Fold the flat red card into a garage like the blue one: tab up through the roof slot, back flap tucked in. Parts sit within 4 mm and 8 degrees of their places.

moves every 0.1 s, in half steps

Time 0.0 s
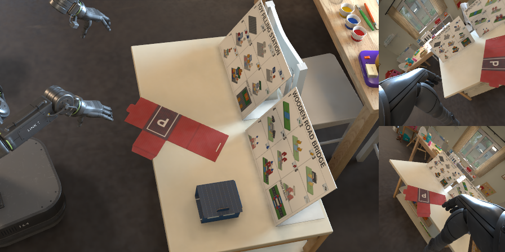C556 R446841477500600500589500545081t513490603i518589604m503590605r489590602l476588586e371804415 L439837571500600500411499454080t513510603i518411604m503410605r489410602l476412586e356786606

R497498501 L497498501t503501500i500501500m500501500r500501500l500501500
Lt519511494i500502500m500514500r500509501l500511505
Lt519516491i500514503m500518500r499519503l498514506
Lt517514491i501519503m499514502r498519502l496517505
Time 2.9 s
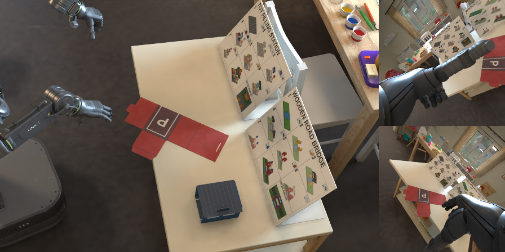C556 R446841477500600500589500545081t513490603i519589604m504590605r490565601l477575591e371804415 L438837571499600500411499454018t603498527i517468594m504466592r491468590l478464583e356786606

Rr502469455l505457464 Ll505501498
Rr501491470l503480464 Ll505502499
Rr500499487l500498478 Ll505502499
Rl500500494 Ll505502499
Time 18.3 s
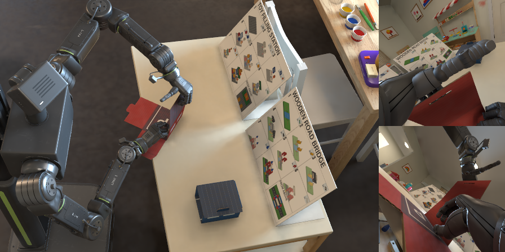C556 R505914516563558551540419543015t512526604i520554605m505553605r492534555l482533550e439913414 L518876521499597476410510542019t603498527i517467594m504466592r491468590l478463583e441830587

R499502497501500503500 L403518543i500501500l505502499
R501502498503500508500 L413534538i500501500l505502498
R503502497508500516500 L433550531r500500499l505502498
R506502496514500525500t502488501 L452558522r500500498l505502498
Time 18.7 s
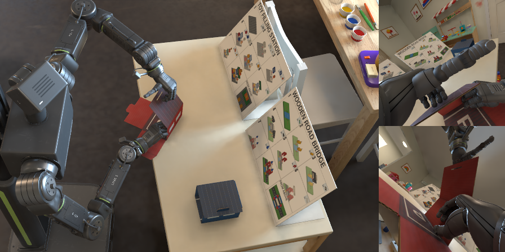C556 R505914516560560553544420541015t512526605i520554605m505553605r492534555l482533550e440913414 L504882528499597476410509542019t603498527i517468594m504466592r491467589l478464583e426838593

R507504494514500529500t502488501 L471560512499500502500l505501499
R507504494514500529500 L481558505l505501499
R504504495511500522500 L488548504l505501499
R501504496506500513500 L491536501r500500501l505502499
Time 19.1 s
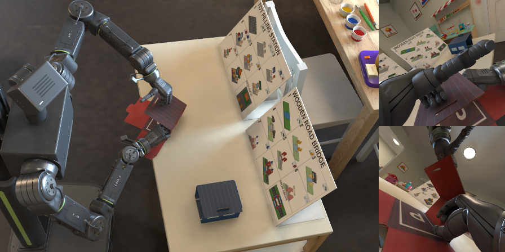C556 R506914516551564557555424535016t513525604i520554605m505553605r492534555l482533550e442912413 L501891529498597476410509542019t603498527i517468594m504466592r491468588l478463583e422841594

Rt501488502 L496520500l505502499
Lm501501499l505502498
Rr500500501 Ll505502498
Lr500500501l505501498
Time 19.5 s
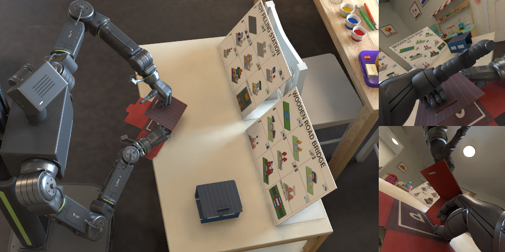C556 R506914516551564558556425534016t513525604i520554605m505553605r492534556l482533550e442912413 L501893529498597476410509542019t603498527i517468594m505467592r491468588l478464583e422842594

Lm499500500l505501499
Lr500499502l505501499
Rt500488502 Lr500498502l505502499
Ll505502498
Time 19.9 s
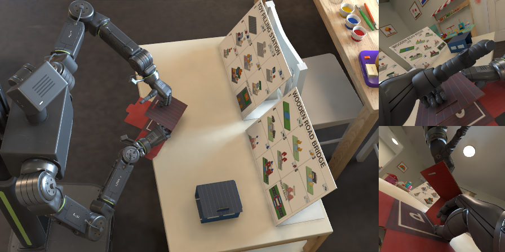C556 R506914515551564558556425534016t513525605i520554605m505553605r492534556l482533550e442912413 L501893529498597476410509542018t603498527i517468593m504466592r491467590l478463583e422842594

Rr500500499 Lr500499500l505502498
L501500498r500500499l505502499
Rt499487501 Lr500501497l505501499
Lr500502497l505501499
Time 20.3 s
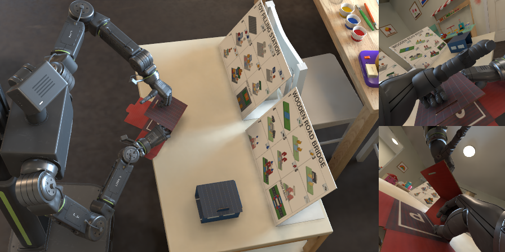C556 R506914515550564558556425534016t513525605i520554605m505553605r492534555l482533550e442912413 L501893529498597476410509542018t603498527i517469593m504466592r491467588l478463583e422841594

Ll505501498
Lm501500501r500500501l505502499
Ll505502499
R497504501499500497500t499487501 L496498499l505502499
R496504500494500489500 L493496501l505502498
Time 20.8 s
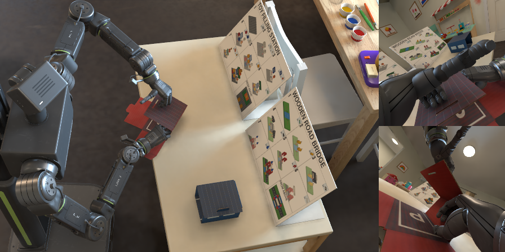C556 R506914516551564558556425534016t513525604i520554605m505553605r492534555l482533550e442912413 L501893529498597476410509542019t603498527i517468594m505466593r491468589l478464584e422841594

R493504501489500478500 L488494502l505501498
R490504503486500471500t498487501e490506504 L485492505m500501499l505501498
R490502503484498470500e490506504 L485492505l505501499
R490500503487500473500e492504503 L485494505l505502499
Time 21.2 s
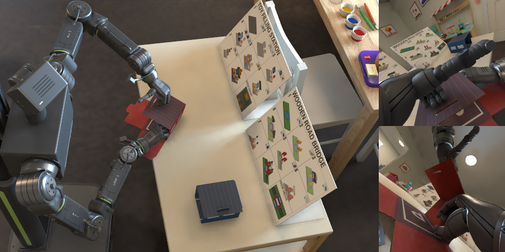C556 R505914516559560553545420540016t513525604i520554605m505553605r492534555l482533550e440913414 L499892530498597476410509542018t603498527i517468594m505467592r491468589l478463583e419842594

R493496501490500481500e495502502 L490496503m499500500l505502499
R496494500t499488502 L493496501l505502498
R490492498 Lm500499500l505502498
R478492495499498497500 Ll505501499
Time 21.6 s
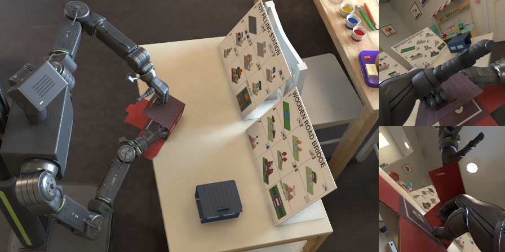C556 R505913516564557551539418543020t512521605i520554605m505553605r492534555l482533550e440913414 L498892531498597476410509542018t603498527i517468594m504467592r491468589l478464583e418843595

R455494493t500492501 Ll505501499
R431492489500498500500t500495501 Lr500500501l505501499
R408492487505498504500t501497500 Ll505502499
R396490486513496505500t501499500e430522476 Lr500499502l505502499
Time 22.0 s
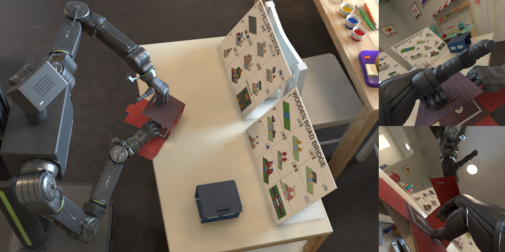C556 R495911515564557552538418543025t511516606i520554605m505553605r492534555l482533550e435915411 L498892531498597476410509542019t603498527i517468594m504466592r491468589l478463583e418843595

R393496487521494502500t501503499e409524479 Ll505502498
R400504492528490490500t501507499e398520485 Lr500499501l505502498
R413516497530488480500t500507499e422512486 Lr500499499l505501498
R429524506530486473500e479502483 Lr500500499l505501499
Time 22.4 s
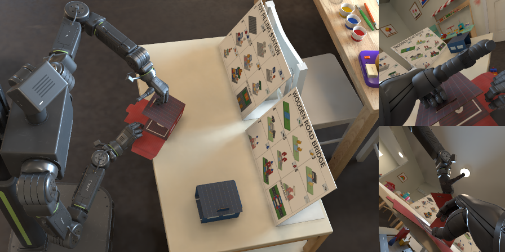C556 R479911514563547561534412533019t513522605i520554605m505553605r492534555l482533550e420918408 L498892531498597476410509542019t603498527i517468594m504466592r491467590l478464583e418843595

R444528510531484472500t500503500e541492484 L499500497l505501499
R460526514534484470500 Ll505501499
R471526514535482471500t500501500 Lr500501500l505502499
R479526515535482471500 Lr500501500l505502499
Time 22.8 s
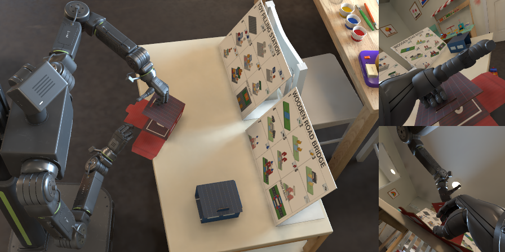C556 R471915516564525573517403518016t513525605i520554605m505553605r492534555l482533550e428916407 L498892531498597476410509542019t603498527i517468594m504466592r491468589l478463583e418843595

R487526523532484474500 Lr500501500l505502498
R497522533527486476500 Ll505501498
R507514546520490482500 Ll505501498
R518506552 Lr500499500l505501499
